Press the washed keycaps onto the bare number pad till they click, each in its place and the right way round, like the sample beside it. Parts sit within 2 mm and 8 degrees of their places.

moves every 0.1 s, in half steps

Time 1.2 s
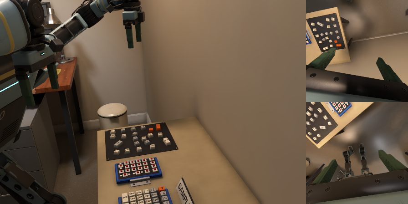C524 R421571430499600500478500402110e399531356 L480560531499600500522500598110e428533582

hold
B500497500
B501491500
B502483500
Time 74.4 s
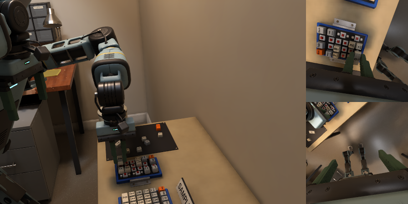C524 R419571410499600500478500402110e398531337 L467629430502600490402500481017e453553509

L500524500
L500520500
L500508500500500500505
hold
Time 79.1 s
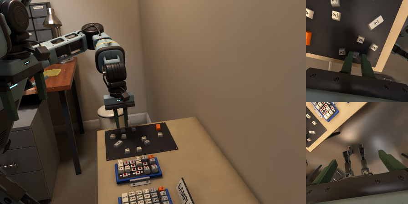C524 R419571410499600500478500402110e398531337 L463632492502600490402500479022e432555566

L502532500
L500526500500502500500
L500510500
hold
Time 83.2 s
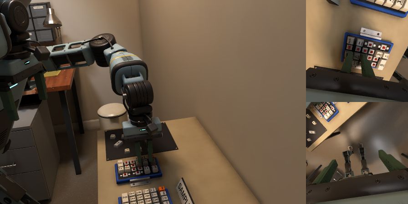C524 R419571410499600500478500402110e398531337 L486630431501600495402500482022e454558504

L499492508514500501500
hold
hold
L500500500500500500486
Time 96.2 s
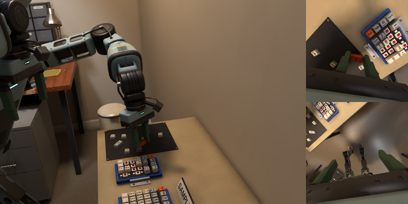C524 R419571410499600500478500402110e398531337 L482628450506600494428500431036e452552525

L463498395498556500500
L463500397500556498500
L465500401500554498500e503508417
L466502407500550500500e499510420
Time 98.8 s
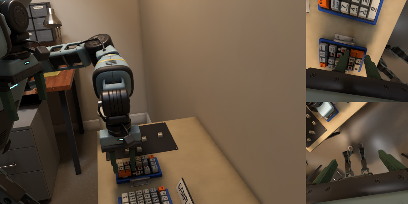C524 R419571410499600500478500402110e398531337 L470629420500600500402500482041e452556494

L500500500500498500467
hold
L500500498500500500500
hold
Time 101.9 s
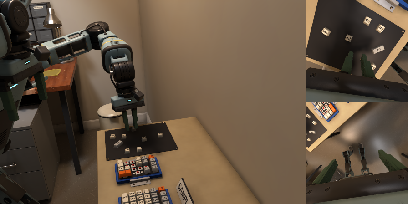C524 R419571410499600500478500402110e398531337 L473628480504599491408500460022e439553556

L502520568500492502500
L502520548500496500500
L502512524
hold
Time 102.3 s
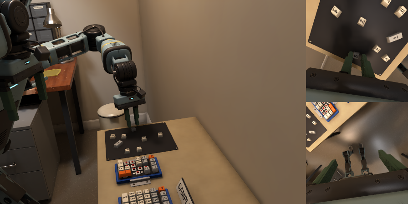C524 R419571410499600500478500402110e398531337 L474632494504599491410500456022e434557564

L500500500
hold
L500502500
L500516500
L500530500
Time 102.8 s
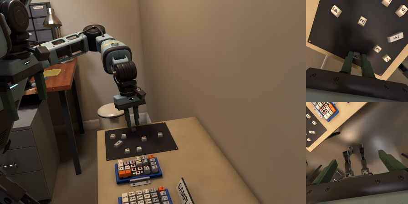C524 R419571410499600500478500402110e398531337 L474633494505599491410500456022e434557564

L500526500500498500500
hold
L500502500
hold
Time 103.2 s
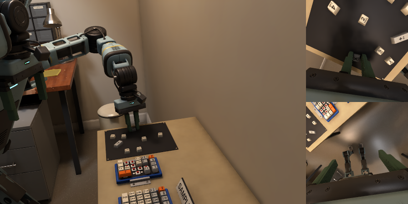C524 R419571410499600500478500402110e398531337 L474637494505599491411500455022e435559564

L500500500500500500492
hold
hold
hold
L500492500500500500496
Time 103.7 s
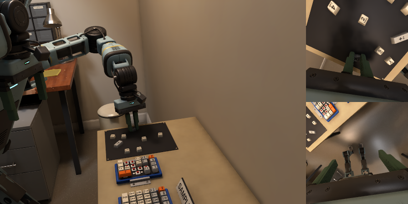C524 R419571410499600500478500402110e398531337 L473637494505600491411500455017e435559564

L500476500e498482498
L503466488500502500500e503478492
L505470469500504502500
L511478443500508502500
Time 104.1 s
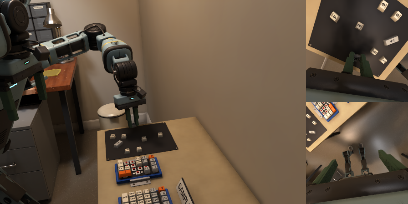C524 R419571410499600500478500402110e398531337 L474630489504600491410500457016e436555562

L519482414500510500500
L521486396500512498500
L521490390500512500500e550490401
L521496390500512500500e543494398
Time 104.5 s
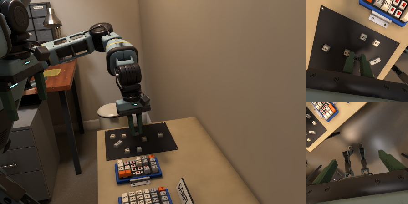C524 R419571410499600500478500402110e398531337 L479628467503600491406500465016e446553544

L523498392500514498500e536500401
L521498392500514498500e529504397
L523498392500512500500
L521502394500512500500
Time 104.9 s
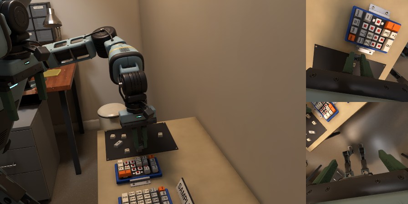C524 R419571410499600500478500402110e398531337 L483628444502600491403500475016e453554521

L521502398498512498500
L517502414498510498500
L513504439500508500500
L509502463
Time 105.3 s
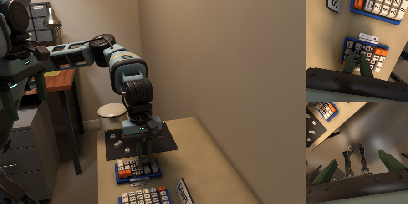C524 R419571410499600500478500402110e398531337 L486628427501600491402500482016e454558503

L505502486
L502500498
hold
hold
L500508500
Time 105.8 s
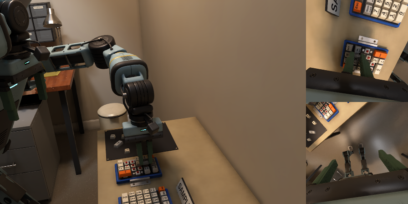C524 R419571410499600500478500402110e398531337 L486628426501600491402500482016e453559501

L500514500
L500512500
L500506500500502500510
L500502500500502500506
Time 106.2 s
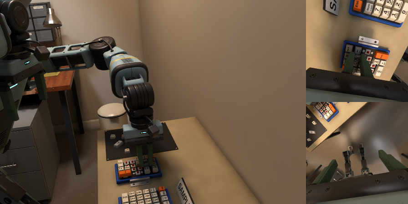C524 R419571410499600500478500402110e398531337 L486630426501600491402500482020e454560500

hold
L500500500
L500500502502500500500
L499496506510500501500
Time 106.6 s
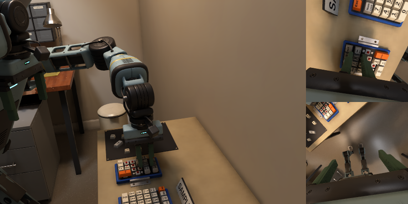C524 R419571410499600500478500402110e398531337 L486631426501600491402500482022e454560500

L499492510518500502500
L499492506514500503500
hold
hold
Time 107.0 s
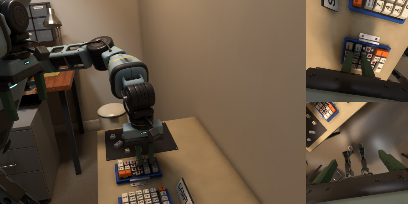C524 R419571410499600500478500402110e398531337 L486629427500600500402500482022e453559496

L500500500500500500486
L500500500
hold
hold
L500502500
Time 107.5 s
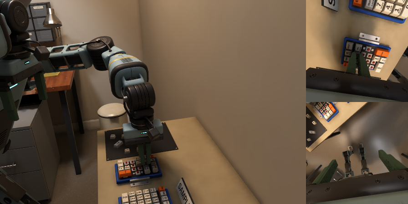C524 R419571410499600500478500402110e398531337 L486629427500600500402500482007e453559496

L500508500
L500516500
L500524500
L500530500
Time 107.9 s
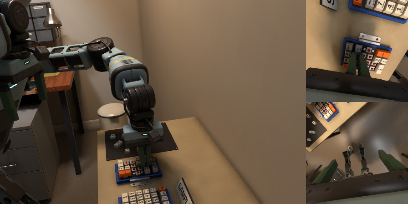C524 R419571410500600500478500402110e398531337 L486631427500600500402500482007e453560496

L500532500
hold
hold
L500510500
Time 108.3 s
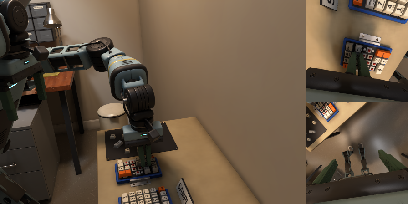C524 R418571410500600500478500402110e398531337 L486631427500600500402500482007e453560496

L500490504498498500515
L504484520490486497500
L510484541482470496500e505476578
L518490571486448497500
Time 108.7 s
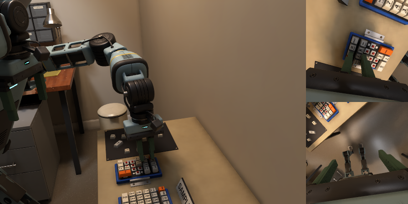C524 R419571410500600500478500402110e398531336 L488628433503600492406500467022e454557505

L526494592494432499500
L529498602498424500500
L527500602500424500500
L527500602500422502500
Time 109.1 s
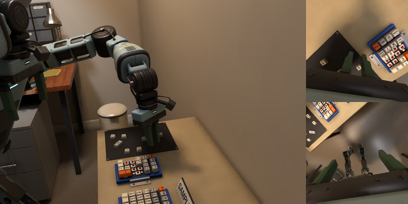C524 R419571410499600500478500402110e398531337 L494628455508599493438500422022e452554523

L527502602500424502500e485486562
L527506600500426502500
L524514590502432500500
L520518571502446500500
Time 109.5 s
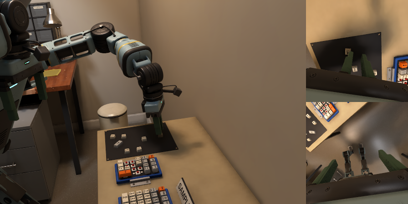C524 R419571410499600500478500402110e398531337 L499630476510600499486500401022e449552535

L514518549500464500500
L506512526500482500500
hold
hold
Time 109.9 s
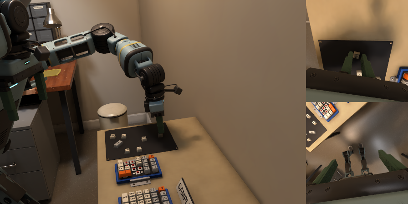C524 R419571410499600500478500402110e398531337 L501632480510600499498500400022e448553538

hold
L500520498
L500536498
L500530500
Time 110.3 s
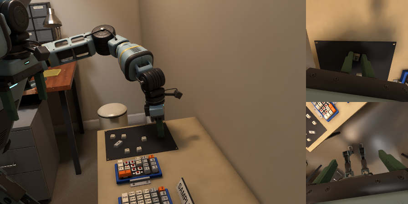C524 R419571410499600500478500402110e398531337 L501636480510600500497500400022e449555538

L500510500500500500493
hold
hold
L500500500500500500496
L500498500
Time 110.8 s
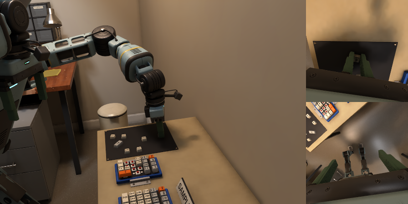C524 R419571410499600500478500402110e398531337 L501637480510600500497500400017e449556537

L500484500
L500470498500502500500
L497468492500514500500
L491474485500530500500
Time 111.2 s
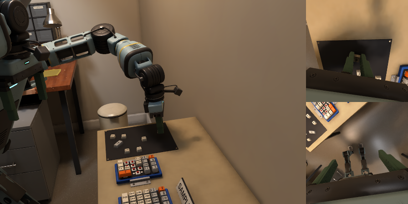C524 R419571410499600500478500402110e398531337 L500631479510600499490500400017e449554538

L484480473500548500500e499486494
L479484466500564500500
L479488462500572500500
L479494462500572500500
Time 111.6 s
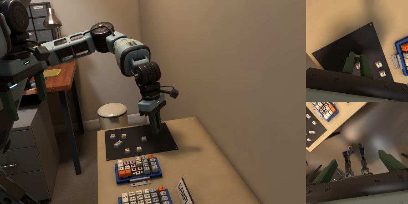C524 R419571410499600500478500402110e398531337 L496628472508600495446500416017e449552537

L476498460500572500500
L476500460500572500500
L476500460500574500500
L477500462500574500500e506506481
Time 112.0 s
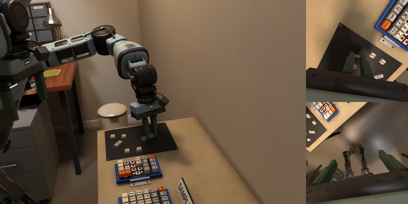C524 R419571410499600500478500402110e398531337 L490628463504600492410500456017e450554534

L479500462500572500500e504502482
L479500462500572500500e506504477
L477500462500572500500
L479498462500572498500
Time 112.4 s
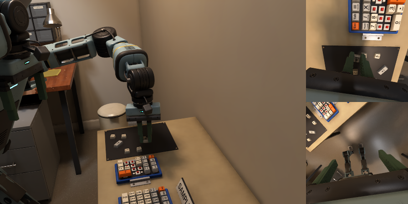C524 R419571410500600500478500402110e398531337 L486628455499600491400500509017e452555529

L477502462500574500500
L478500460500574500500
L479500462500572500500
L479500462500572498500
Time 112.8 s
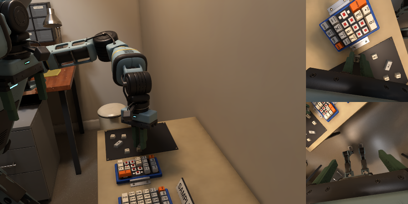C524 R419571410499600500478500402110e398531337 L481628446494600492420500559017e453558522

L477500462500572500500e505504461
L477502462500572500500e504502457
L479502462500570500500
L479504466500564500500
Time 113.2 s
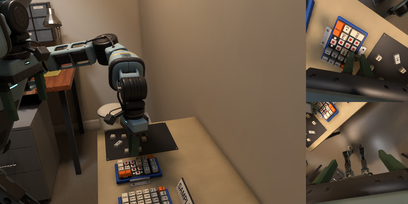C524 R419571410499600500478500402110e398531337 L476628438491600496460500592017e454559513

L486502473500550498500
L490502483500536498500
L495500490500518500500
hold
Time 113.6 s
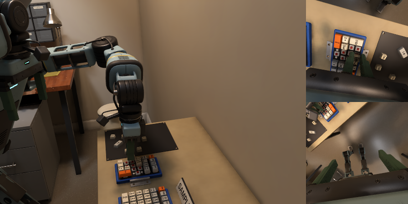C524 R419571410499600500478500402110e398531337 L474629435491600498482500598017e454560509

hold
L500500500500500500500
L500502500
L498514500
L498522500
L500518500
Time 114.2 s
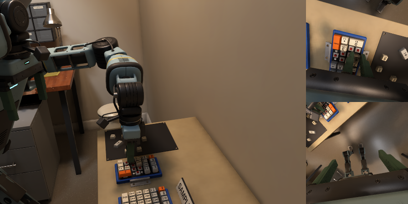C524 R419571410499600500478500402110e398531337 L474631435491600498482500598017e454562509

L502508500500500500510
L500502500500502500505
hold
hold
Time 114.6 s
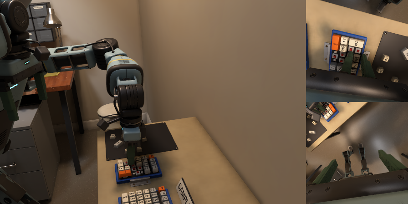C524 R419571410499600500478500402110e398531337 L474632435491600498482500598022e454562508

hold
L502492500
L504484502500500498500
L506484501501500490500
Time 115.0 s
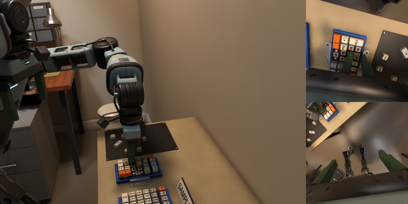C524 R419571410499600500478500402110e398531337 L474630435492600498482500598022e454562509

L506490501502500482500
L506496499503498486500
hold
L500500500500500500500
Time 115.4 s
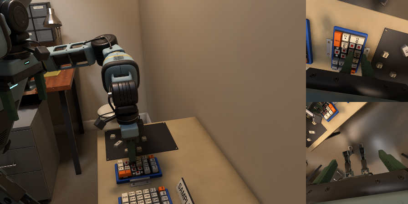C524 R419571410499600500478500402110e398531337 L475629435500600500482500598022e454559509

L500500500500500500486
hold
L500500500
hold
L500502500
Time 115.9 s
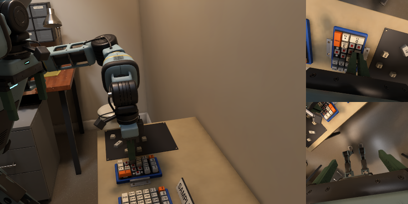C524 R419571410499600500478500402110e398531337 L475629435500600500482500598006e454559509

L500508500
L500516500
L500524500
L500532500
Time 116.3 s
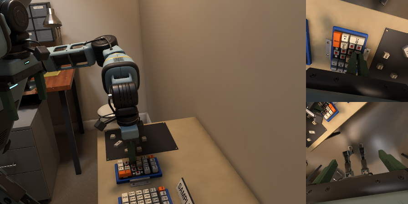C524 R419571410500600500478500402110e398531337 L475631435500600500482500598006e454560509

L500534500
Le500508498
L498532500
hold
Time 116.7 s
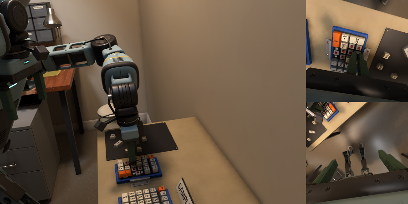C524 R418571410500600500478500402110e398531337 L475631435501600500482501598006e454559508

L498528500
L498510500
L498490502500502504516
L491484517497504512500
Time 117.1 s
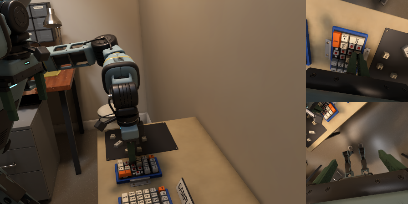C524 R419571410499600500478500402110e398531336 L475630435499600500482500598008e454559509

L481484538496506518500
L470492565497512514500
L461496584500516504500
L456498592500516500500
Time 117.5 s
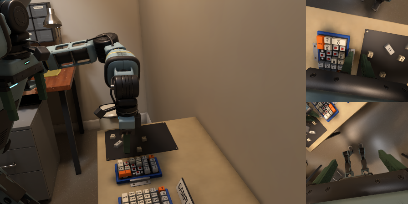C524 R419571410499600500478500402110e398531336 L469628448491600499490500600022e453559522

L454498592500516500500e480486592
L454498592500516500500
L456500592500518500500
L457508588502516502500
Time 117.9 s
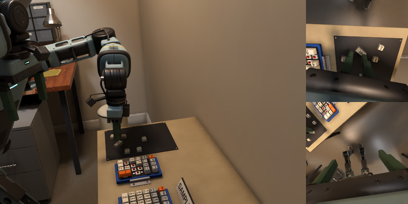C524 R419571410499600500478500402110e398531337 L461628465491600499501501600022e447557543

L461516582502514502500
L469518563500512500500
L478518544500508500500
L488512521
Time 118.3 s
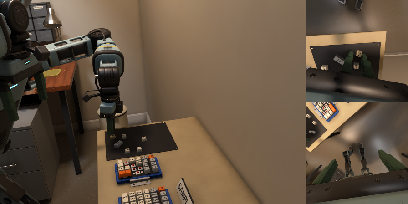C524 R419571410499600500478500402110e398531337 L453631481491600500511501599022e441560556

hold
hold
hold
L502518500e503500494
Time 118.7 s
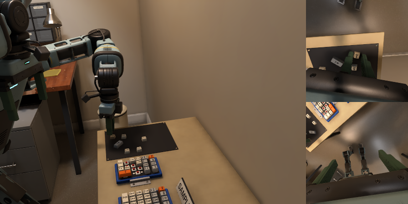C524 R419571410499600500478500402110e398531337 L452632483491600501512500599022e440560557

L502534500500502500500
L500528500
hold
L500500500
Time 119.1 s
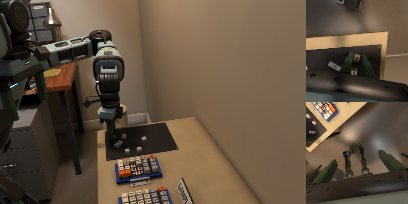C524 R419571410499600500478500402110e398531337 L453637483491600501512500599022e441562556

L500500500500500500492
hold
L500500500
hold
L500498500500500500497
